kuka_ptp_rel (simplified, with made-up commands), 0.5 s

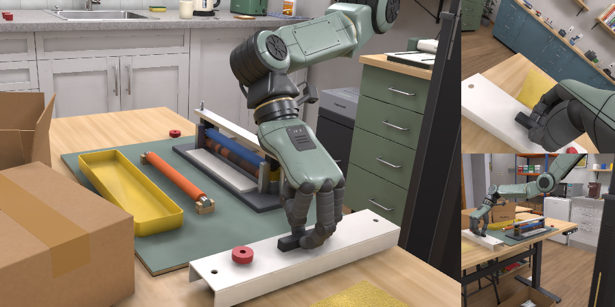R joints -39 33 52 37 -74 -79, 474 482 63, 1 1 -100, -35 94 1, 10, tips 20 41 148, 31 70 150, 9 71 150, -14 52 67. Torso joints 769. Base. Camera 714 1079 421, -19 -91 -36, -98 18 5

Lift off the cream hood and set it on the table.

PTP_REL {A1 -0.01, A2 0.83, A3 -3.13, A4 0.41, A5 1.82, A6 -1.41}
GRIP(13.0)
SET_thumb({thumb_x -1.5, thumb_y -25.3, thumb_z 8.8})
SET_index({index_x 2.7, index_y 14.5, index_z 5.2})
SET_middle({middle_x 1.5, middle_y 12.7, middle_z 5.2})
